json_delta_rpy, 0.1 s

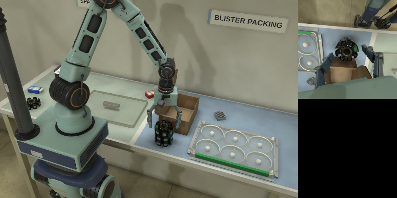R 272 -285 97, -1 0 -100, -34 94 1, 106. Base. Camera -660 -565 897, 77 29 -56, 36 -93 1

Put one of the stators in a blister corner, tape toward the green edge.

{"arm": {"grip": 0.48}}
